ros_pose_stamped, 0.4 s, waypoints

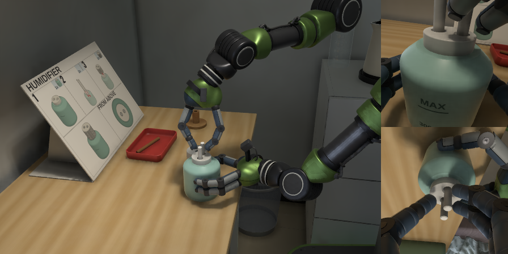R 510 108 130, 5 34 -94, -100 -3 -7, 18, tips 0 -18 146, 12 17 147, -12 17 147. L 508 123 55, 99 -4 -11, -4 -100 0, 82, tips 0 50 145, 12 -49 146, -12 -49 146. Base. Camera 475 941 589, 6 -89 -44, -100 -5 -4
right_pose: {position: {x: 0.5097, y: 0.1076, z: 0.1300}, orientation: {x: -0.710, y: 0.683, z: 0.101, w: 0.143}}
right_gripper: {position: 0.0179}
right_thumb: {thumb_x: 0.0000, thumb_y: -0.0183, thumb_z: 0.1458}
right_index: {index_x: 0.0115, index_y: 0.0169, index_z: 0.1467}
right_middle: {middle_x: -0.0115, middle_y: 0.0166, middle_z: 0.1466}
left_pose: {position: {x: 0.5081, y: 0.1233, z: 0.0546}, orientation: {x: 0.743, y: -0.013, z: 0.669, w: 0.013}}
left_gripper: {position: 0.0821}
left_thumb: {thumb_x: 0.0000, thumb_y: 0.0503, thumb_z: 0.1450}
left_index: {index_x: 0.0115, index_y: -0.0488, index_z: 0.1455}
left_middle: {middle_x: -0.0115, middle_y: -0.0489, middle_z: 0.1455}
base: {forward: 0.0000, left: 0.0000, turn_left: 0.000}

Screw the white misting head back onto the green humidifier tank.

right_pose: {position: {x: 0.5094, y: 0.1081, z: 0.1603}, orientation: {x: -0.710, y: 0.683, z: 0.100, w: 0.142}}
right_thumb: {thumb_x: 0.0000, thumb_y: -0.0182, thumb_z: 0.1459}
right_index: {index_x: 0.0115, index_y: 0.0173, index_z: 0.1468}
right_middle: {middle_x: -0.0115, middle_y: 0.0172, middle_z: 0.1462}
left_pose: {position: {x: 0.5081, y: 0.1234, z: 0.0547}, orientation: {x: 0.743, y: -0.014, z: 0.669, w: 0.012}}
left_gripper: {position: 0.0673}
left_thumb: {thumb_x: 0.0000, thumb_y: 0.0232, thumb_z: 0.1429}
left_index: {index_x: 0.0115, index_y: -0.0275, index_z: 0.1433}
left_middle: {middle_x: -0.0115, middle_y: -0.0276, middle_z: 0.1434}
base: {forward: 0.0001, left: -0.0001, turn_left: 0.000}
